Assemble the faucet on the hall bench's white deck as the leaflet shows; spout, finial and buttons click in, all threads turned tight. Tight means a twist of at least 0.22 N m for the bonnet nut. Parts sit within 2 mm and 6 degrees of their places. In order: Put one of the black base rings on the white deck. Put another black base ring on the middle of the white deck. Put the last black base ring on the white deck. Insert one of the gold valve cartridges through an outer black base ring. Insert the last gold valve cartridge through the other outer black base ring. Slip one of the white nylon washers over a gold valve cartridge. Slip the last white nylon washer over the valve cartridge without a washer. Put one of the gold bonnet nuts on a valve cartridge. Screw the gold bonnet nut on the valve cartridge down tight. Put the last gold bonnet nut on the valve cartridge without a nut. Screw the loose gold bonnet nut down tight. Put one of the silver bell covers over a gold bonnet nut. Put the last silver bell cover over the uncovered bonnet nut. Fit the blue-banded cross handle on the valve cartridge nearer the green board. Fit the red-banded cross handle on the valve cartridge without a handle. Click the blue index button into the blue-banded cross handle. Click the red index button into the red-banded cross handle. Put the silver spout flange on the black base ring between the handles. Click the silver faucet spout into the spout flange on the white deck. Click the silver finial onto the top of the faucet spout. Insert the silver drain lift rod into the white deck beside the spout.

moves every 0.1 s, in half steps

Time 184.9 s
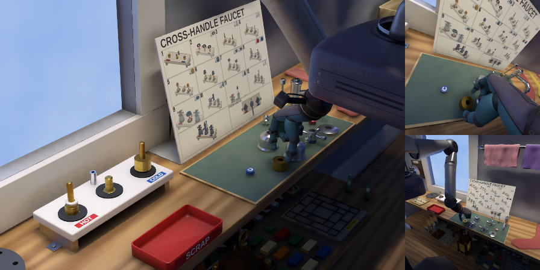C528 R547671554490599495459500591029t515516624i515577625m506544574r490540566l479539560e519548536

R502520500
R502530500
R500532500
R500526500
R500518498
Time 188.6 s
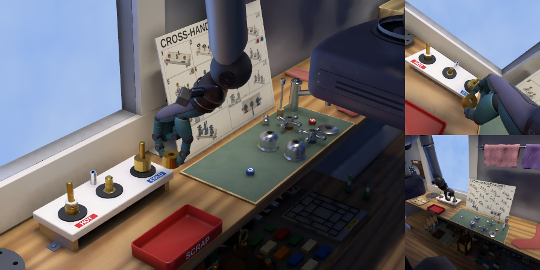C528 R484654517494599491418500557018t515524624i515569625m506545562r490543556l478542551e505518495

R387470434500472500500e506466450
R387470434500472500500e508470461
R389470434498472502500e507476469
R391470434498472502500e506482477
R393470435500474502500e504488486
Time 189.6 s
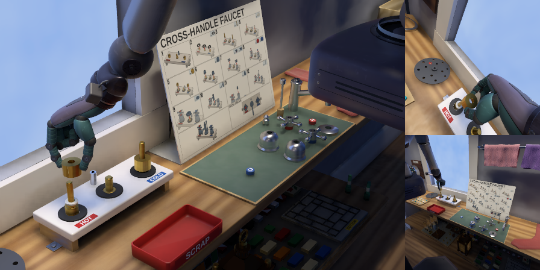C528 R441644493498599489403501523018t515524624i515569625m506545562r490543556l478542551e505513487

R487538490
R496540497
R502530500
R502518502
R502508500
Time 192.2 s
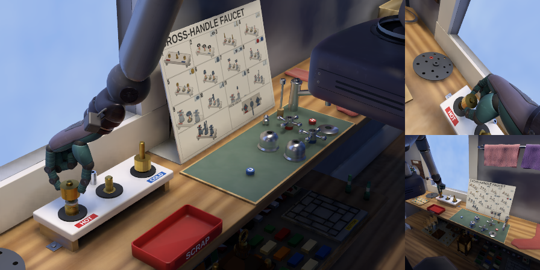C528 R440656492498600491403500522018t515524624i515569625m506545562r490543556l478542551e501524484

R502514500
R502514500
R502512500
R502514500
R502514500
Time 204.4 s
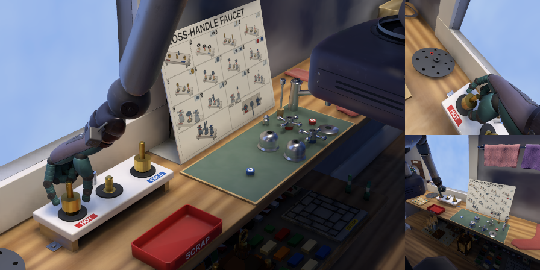C528 R440663492497600491403500522018t498524625i531568626m506544569r490542562l478540555e499530484

Rt495510499i504491499
Rt505511499i497490498
Rt509511499i494489498
Rt509506500i494492498
Rt509505500i494493498
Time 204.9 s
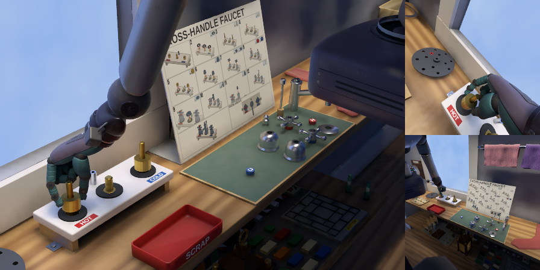C528 R440663492497600491403500522007t498531624i532562626m506544569r490542562l478540555e499530484

Rt510505500i493494498
Rt512505499i493495497
Rt513505499i492495498
Rt514506498i491494497
Rt514508498i491493498
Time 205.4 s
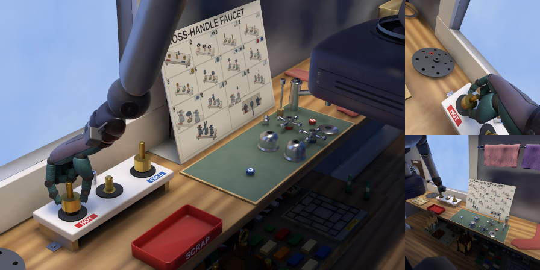C528 R440663492497600491402499522016t507525624i522568626m506544569r490542562l478540555e499530484

Rt512509498i492492498
Rt510510497
Rt505500499i497501500
Rt503497500i499504500
Rt502496500i499504500
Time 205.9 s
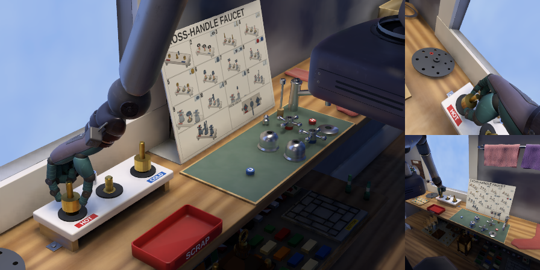C528 R440663492497600491402499522021t516522624i515572626m506544569r490542562l478540555e499530484

Rt496497500i504503500
R502502500t487500500i511499500
Rt481506500i518494500
Rt482510500i516491500
Rt491510500i508491500
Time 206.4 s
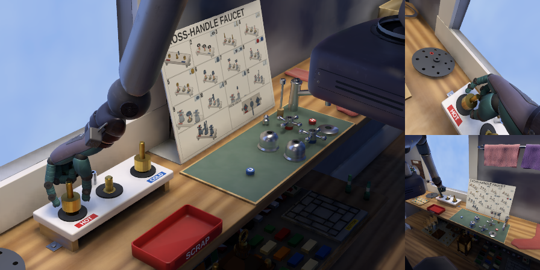C528 R440663492498600491403500522015t496526624i534566626m506544569r490542562l478540555e499530484

Rt501511500i499490499
Rt508511499i494489497
Rt510507500i494492498
hold
Rt509505500i494494498
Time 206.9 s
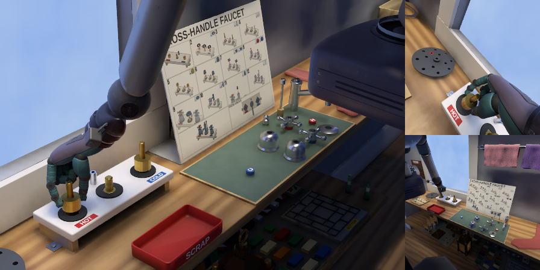C528 R440663492497600491403500522007t498531624i531562626m506544569r490542562l478540555e499531484

Rt511505499i493494497
Rt512505498i491495497
Rt514505498i491494497
Rt514507498i491493498
Rt513509498i492492498
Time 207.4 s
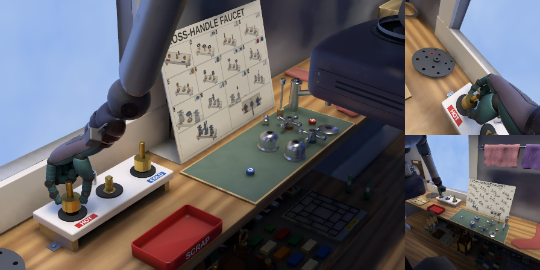C528 R440663492497600491402499522017t508525624i522568626m506544569r490542562l478540555e499531484

Rt511510498i494491498
Rt506500500i496500500
Rt503498500i498502500
Rt502496499i499504499
Rt498497499i501503499
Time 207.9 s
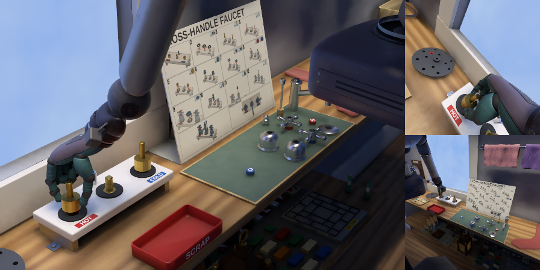C528 R440663492497600491402500522021t516521624i515571626m506544569r490542562l478540555e499530484

Rt490499500i508501500
Rt483504500i516496500
Rt481509500i518492500
Rt487510500i511491500
Rt497510500i503491500
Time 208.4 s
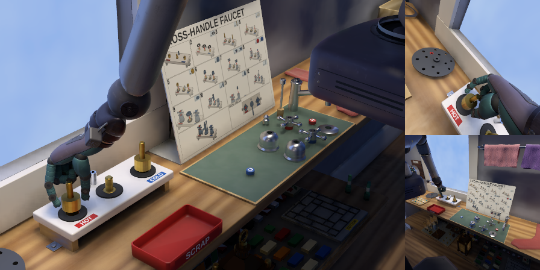C528 R440663492498600491403500522012t495528624i534565626m506544569r490542562l478540555e499530484

Rt506511500i496489499
Rt509511499i494489497
Rt509506500i494493498
Rt509505500i494494498
Rt510504500i493495498
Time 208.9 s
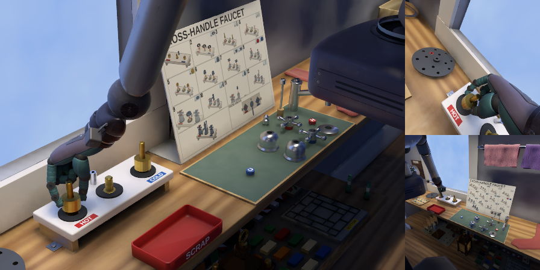C528 R440663492498600491403500522007t498531624i531562626m506544569r490542562l478540555e499531484

Rt511504499i492495498
Rt513505498i491495497
Rt513506498i491494497
Rt513508497i492493497
Rt512509498i493491498
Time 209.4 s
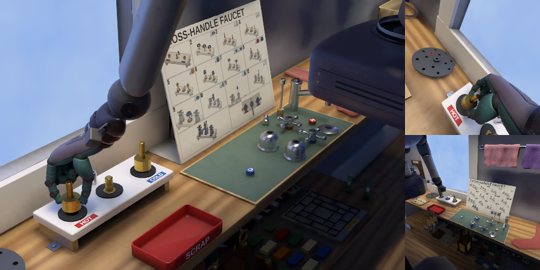C528 R440663492497600491402499522017t510524624i518568625m506544569r490542562l478540555e499531484

Rt510510497i496491498
Rt505499500i498502500
Rt502496500i499504500
Rt500496500i499504500
Rt494497500i505502500
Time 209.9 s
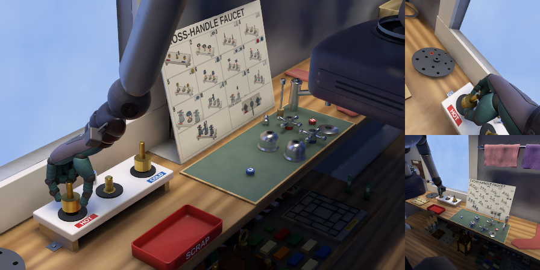C528 R440663492497600491402500522023t516520624i514573626m506544569r490542562l478540555e499530484

Rt485502500i513498500
Rt481507500i519493500
Rt484510500i515492500
Rt493510499i506491499
Rt503511499i498490498
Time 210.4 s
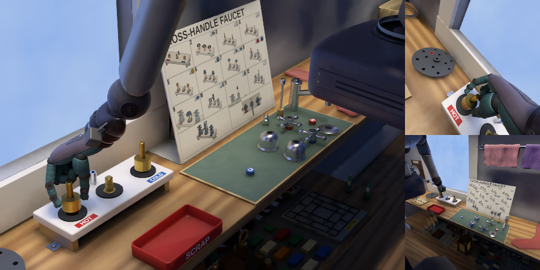C528 R440663492497600491403500522009t495530624i534563625m506544569r490542562l478540555e499530484

Rt508511500i494489498
Rt509506500
Rt509505500i494494498
Rt510504500i494495498
Rt511504499i492495497
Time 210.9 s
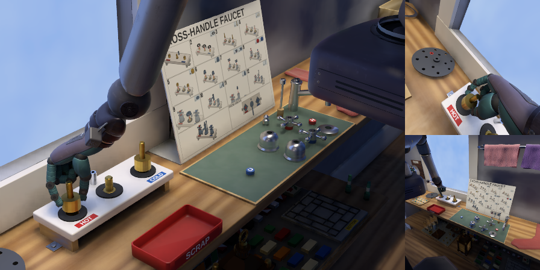C528 R440663492497600491402500522009t499530624i530563626m506544569r490542562l478540555e499530484

Rt512504499i492495498
Rt513505498i491494497
Rt513507498i491493498
Rt513509498i492492498
Rt511510498
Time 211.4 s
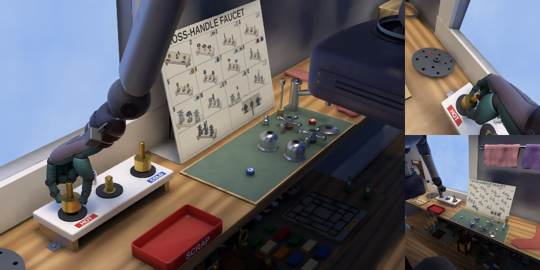C528 R440663492497600491402499522018t512524624i517568626m506544569r490542562l478540555e499531484

Rt506500500i497501500
Rt503497499i498503500
Rt502496499i499505500
Rt497497500i502503500
Rt489499500i510500500
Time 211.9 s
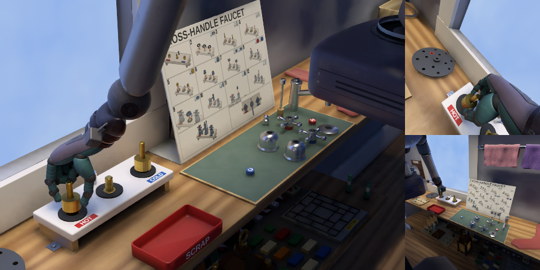C528 R440663492497600491403500522024t514520624i516573626m506544569r490542562l478540555e499530484

Rt482505500i517495500
Rt481509500i517491500
Rt489510500i510491499
Rt499511500i501490499
Rt507511499i495490498
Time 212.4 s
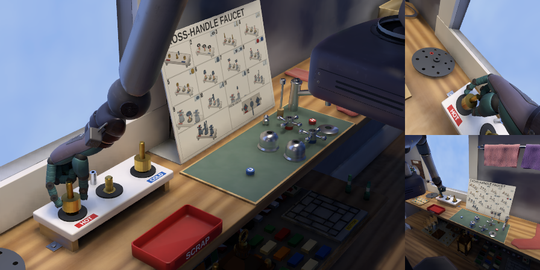C528 R440663492498600491403500522007t496531624i533562625m506544569r490542562l478540555e499530484

Rt509510499i494490498
Rt509506500i494493498
Rt510504500i494494498
Rt511504500i493495498
Rt512504499i492495497
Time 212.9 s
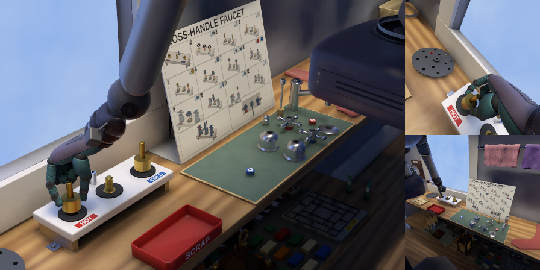C528 R440663492497600491402499522010t500529624i529564626m506544569r490542562l478540555e499530484

Rt513505498i491495497
Rt514506498i491494498
Rt513508498i492492498
Rt512510498i494491498
hold
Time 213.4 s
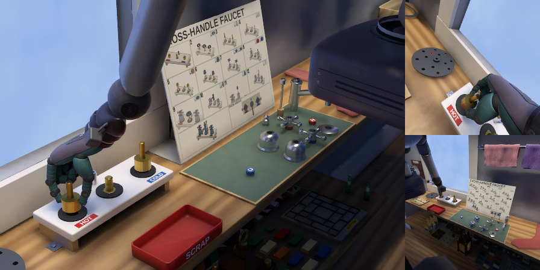C528 R440663492497600491402499522018t514524625i516569626m506544569r490542562l478540555e499531484

Rt504498499i497502500
Rt502496499i498505500
Rt500496500i500505500
R502502500t492498500i507502500
Rt484503500i515497500
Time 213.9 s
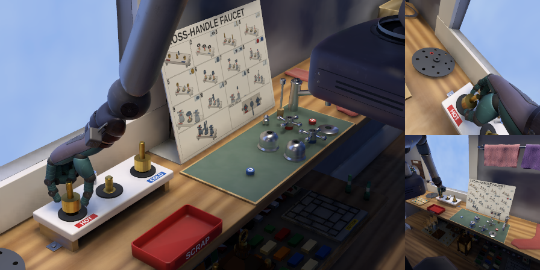C528 R440663492497600491402500522024t512520624i519573626m506544569r490542562l478540555e499530484

Rt480508500i518492500
Rt486510500i513491500
Rt495510500i504491499
Rt505511499i497490498
Rt509511499i494489497
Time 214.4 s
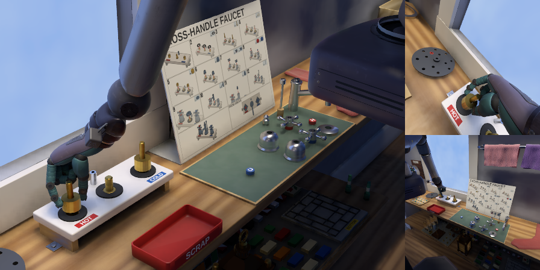C528 R440663492498600491403500522007t496531624i533562625m506544569r490542562l478540555e499531484

Rt509506500i494492498
Rt509505500i494493498
Rt510504500i493494498
Rt511505499i492495498
Rt513505499i492495498
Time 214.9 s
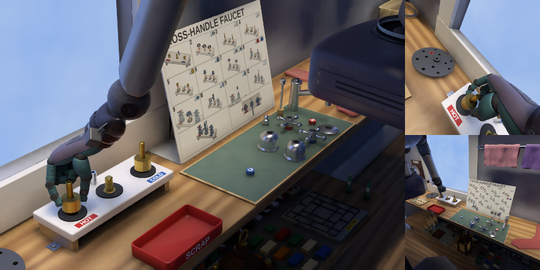C528 R440663492497600491402500522011t500528624i528564626m506544569r490542562l478540555e499531484

Rt513506498i491494497
Rt514507498i492493498
Rt512509497i492492497
Rt510510497i495491498
Rt505500500i497501500
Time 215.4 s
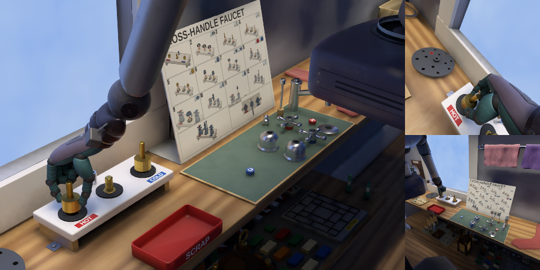C528 R440663492497600491402499522018t515523624i515569625m506544569r490542562l478540555e499531484

Rt503497500i499504500
Rt501496500i499505500
Rt496497500i504503500
Rt487500500i512499500
Rt481506500i518494500
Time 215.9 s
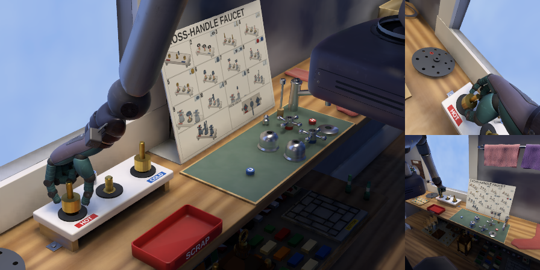C528 R440663492497600491403500522023t508520624i523572626m506544569r490542562l478540555e499531484

Rt482510500i516491500
Rt492510500i508491500
Rt501511500i499490499
Rt508511500i494489498
Rt510507500i494492498
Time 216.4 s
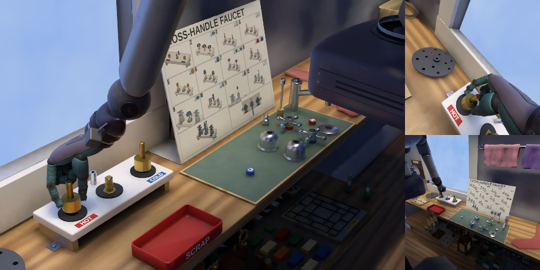C528 R440663492498600491403500522006t497531624i533561626m506544569r490542562l478540555e499531484

hold
Rt510505500i494494498
Rt511505499i493494497
Rt512505498i491495497
Rt513506498i491494497
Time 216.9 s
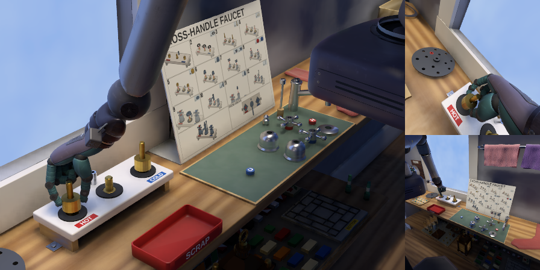C528 R440663492497600491402500522012t502527624i528565626m506544569r490542562l478540555e499531484

Rt514507498i491493498
Rt513509498i492492498
Rt511510497i494491498
Rt506500499i496501500
Rt503498499i498503500
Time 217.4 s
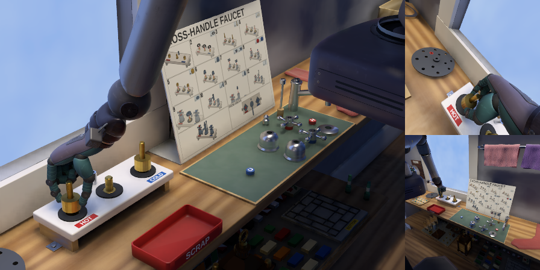C528 R440663492497600491402499522020t515522624i515570626m506544569r490542562l478540555e499531484

Rt502496500i499505500
Rt499497500i501503500
Rt490499500i508501500
Rt483504500i516496500
Rt481509500i518492500
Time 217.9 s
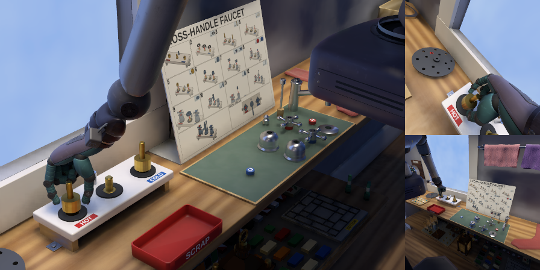C528 R440663492497600491403500522021t504521624i527571626m506544569r490542562l478540555e499531484

Rt487510500i511491500
Rt497510500i503490499
Rt506511500i496489498
Rt509511499i494489497
Rt509506500i494493498
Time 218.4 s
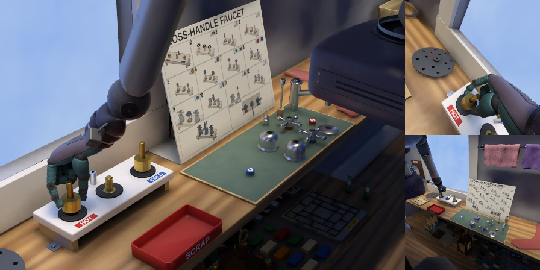C528 R440663492498600491403500522006t497532624i533561625m506544569r490542562l478540555e499531484

Rt509505500i493494498
Rt510505500i493494498
Rt512505499i492495497
Rt513505498i491494497
Rt514506498i491494497
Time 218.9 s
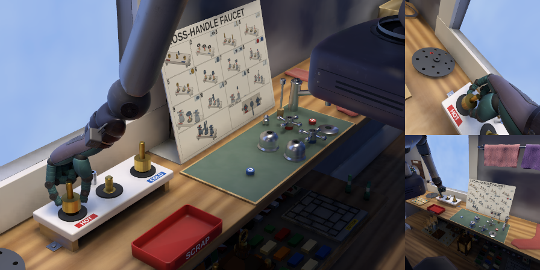C528 R440663492497600491402500522014t503527624i526566626m506544569r490542562l478540555e499531484

Rt514508498i492492498
Rt512510498i493491498
Rt510511497
Rt504499499i497501500
R502500498t502496499i499504500
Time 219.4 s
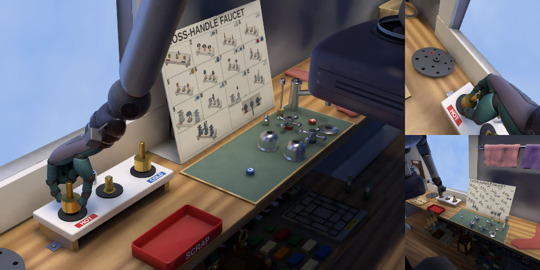C528 R440663492497600491402499522019t516523624i515569626m506544569r490542562l478540555e499531484

Rt500496500i499504500
Rt494498500i505503500
Rt486502500i514498500
Rt481507500i519493500
Rt484510500i515491500
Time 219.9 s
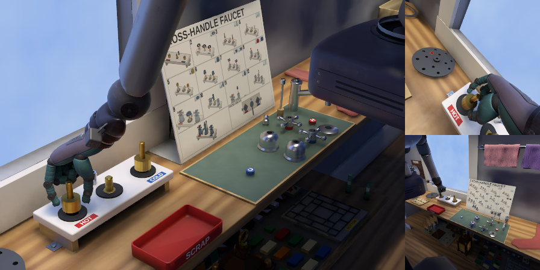C528 R440663492497600491403500522021t503522624i528571626m506544569r490542562l478540555e499531484

Rt493510500i506491499
Rt503511499i498490498
Rt508511499i493489497
Rt509507500i494492498
Rt509506500i494493498
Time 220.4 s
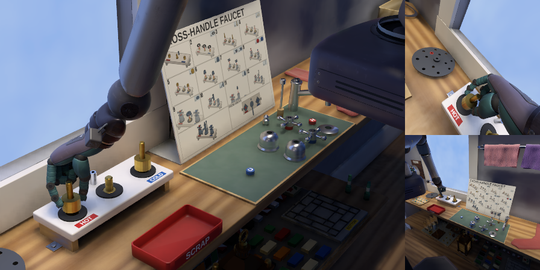C528 R440663492497600491403500522007t498531624i532562625m506544569r490542562l478540555e499531484

Rt510505500i494494498
Rt511505499i493495498
Rt513505499i492495498
Rt514506498i491494497
Rt514507498i491493497
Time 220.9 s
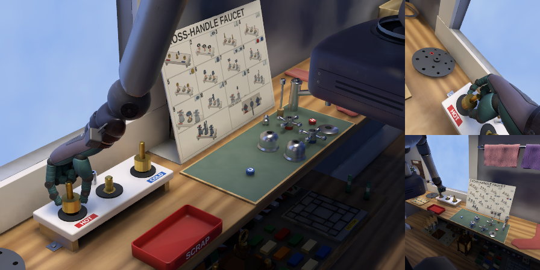C528 R440663492497600491402499522016t506525624i523567626m506544569r490542562l478540555e499531484

Rt513509498i492492498
Rt511510497
Rt505500499i496500500
Rt502498500i497503500
Rt500496500i498504500
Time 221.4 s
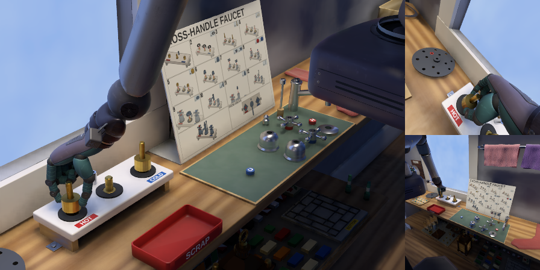C528 R440663492497600491402499522021t516522624i514571626m506544569r490542562l478540555e499531484

Rt496497500i502503500
R502502500t489500500i511500500
Rt482505500i517495500
Rt482509500i517491500
Rt489510499i509491499
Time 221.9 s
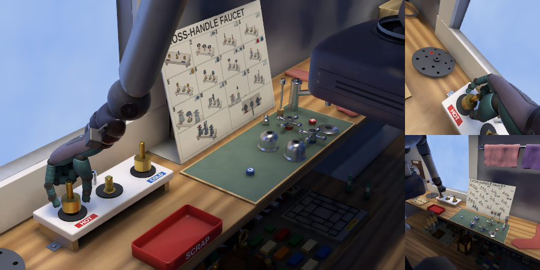C528 R440663492498600491403500522018t499524625i531569626m506544569r490542562l478540555e499531484

Rt499510500i501490499
Rt507511500i495490498
Rt509510500i494490498
Rt509506500i495493498
Rt509505500i494494498
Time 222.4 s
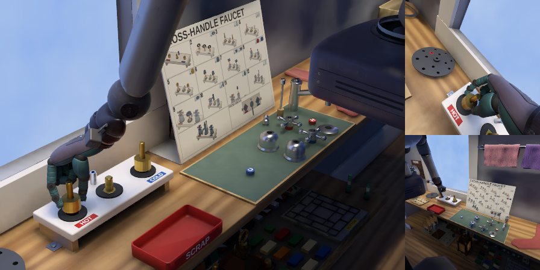C528 R440663492498600491403500522006t498532624i532561626m506544569r490542562l478540555e499531484

Rt511504499i493495497
Rt512504499i492495498
Rt513505498i491495497
Rt514506498i491494498
Rt514508498i492493498
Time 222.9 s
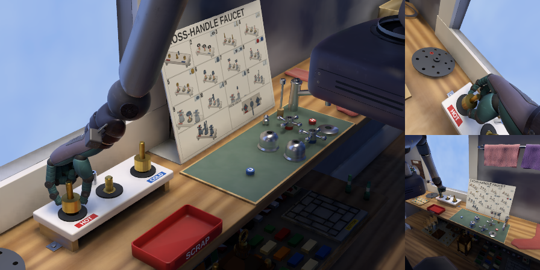C528 R440663492497600491402499522017t508524624i521568626m506544569r490542562l478540555e499531484

Rt512510498i494491498
hold
Rt504499500i497502500
Rt502496499i498505500
Rt500496499i500504499
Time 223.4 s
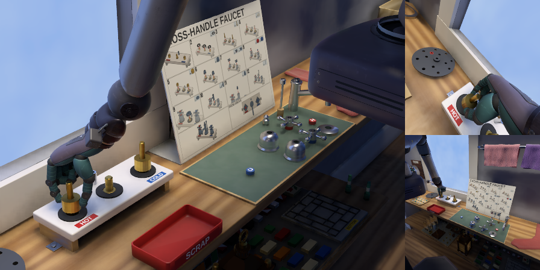C528 R440663492497600491402500522022t516521624i514572626m506544569r490542562l478540555e499531484

Rt493498499i507502499
Rt484502500i515497500
Rt480508500i518493500
Rt486510500i513491500
Rt495510500i504491500
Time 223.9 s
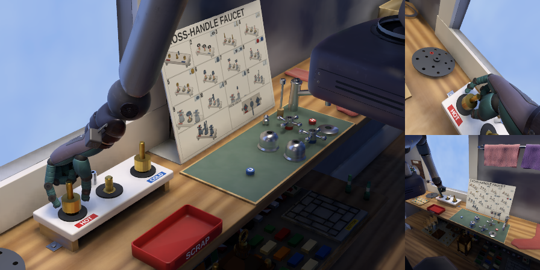C528 R440663492498600491403500522013t495527624i534565625m506544569r490542562l478540555e499531484

Rt504511500i497490499
Rt508511500i493489498
Rt509506500i495493498
Rt509505500i495494498
Rt510504500i494494498
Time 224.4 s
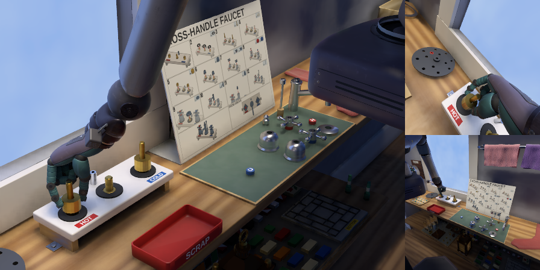C528 R440663492498600491403500522007t498531624i531562626m506544569r490542562l478540555e499531484

Rt512504499i493495497
Rt513505498i492495497
Rt514506498i491494497
Rt513507498i491493498
Rt512509498i492492498
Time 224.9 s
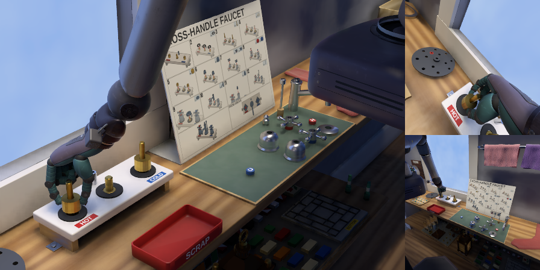C528 R440663492497600491402499522017t510524624i519568626m506544569r490542562l478540555e499531484

Rt510510497
Rt506500499i497501500
Rt503497499i498504500
Rt502496500i499505500
Rt496497500i504503500
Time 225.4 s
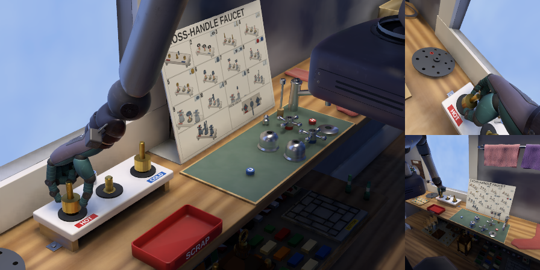C528 R440663492497600491402499522023t516520624i514573626m506544569r490542562l478540555e499531484

Rt487500500i512499500
Rt481506500i518494500
Rt482510500i516491500
Rt491510500i508491499
Rt501511500i499490499
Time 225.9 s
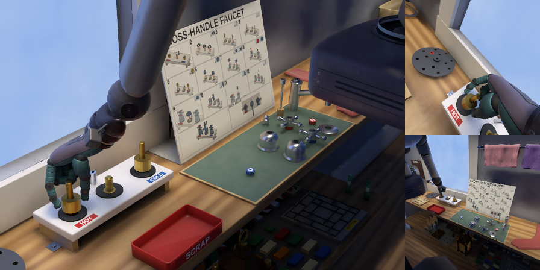C528 R440663492498600491403500522010t495529624i534564625m506544569r490542562l478540555e499531484

Rt508511500i494489498
Rt510507500i494492498
hold
Rt510505500i494494498
Rt511505499i493495498
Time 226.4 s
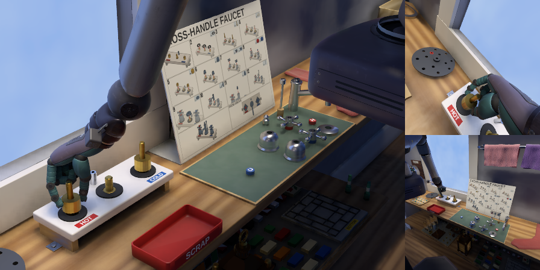C528 R440663492497600491402500522009t499530624i530562626m506544569r490542562l478540555e499531484

Rt512505499i492495498
Rt513506498i491495497
Rt513507498i491494497
Rt513508498i492493498
Rt511510497i494491498
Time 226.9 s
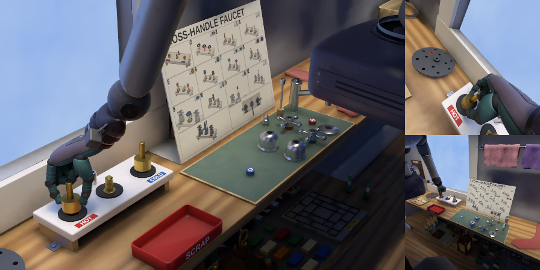C528 R440663492497600491402499522018t511524624i518568626m506544569r490542562l478540555e499531484

Rt507500499i496501500
Rt504498499i498503500
Rt502496500i498505500
Rt499497500i501503500
Rt490499500i508501500
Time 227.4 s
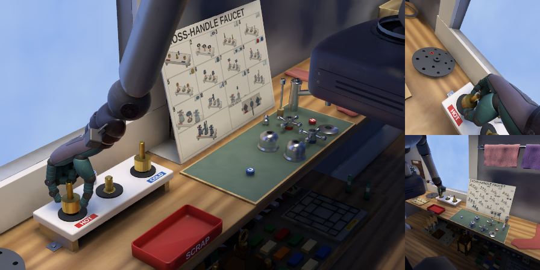C528 R440663492497600491402500522024t515520624i515573626m506544569r490542562l478540555e499531484

Rt483504500i516496500
Rt481509500i518492500
Rt487510500i511491500
Rt497510500i503490499
Rt506511500i496489498
